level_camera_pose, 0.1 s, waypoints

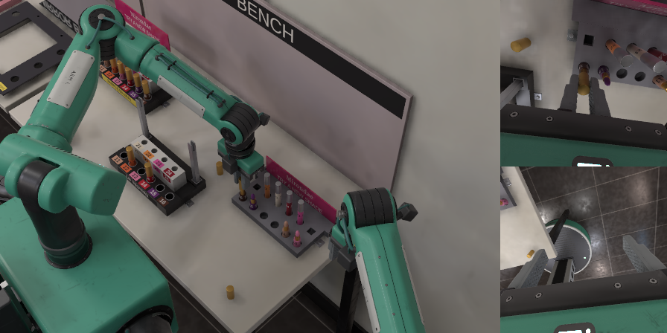R 168 1153 653, 0 100 0, 63 0 -78, 110. L -55 1346 1024, 0 100 0, 69 0 -73, 16. Camera 1434, -2 78 62, 100 3 0
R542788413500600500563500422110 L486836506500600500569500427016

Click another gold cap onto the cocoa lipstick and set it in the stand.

L486843506500600499568499427000
